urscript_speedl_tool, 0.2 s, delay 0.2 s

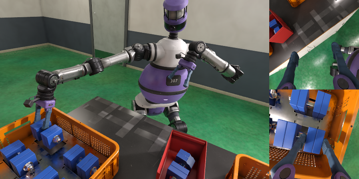R -392 508 566, -18 94 -29, -84 0 54, 47. L 265 373 813, -42 86 -30, -58 0 81, 100. Camera 622, 3 48 88, 100 -6 0

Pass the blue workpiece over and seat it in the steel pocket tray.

speedl(in_tool([-0.020, 0.003, 0.048, -0.01, -0.02, 0.04]), a=5) # right
rq_move(161) # right
speedl(in_tool([0.000, 0.000, 0.000, 0.00, 0.00, 0.00]), a=5) # left
rq_move(0) # left
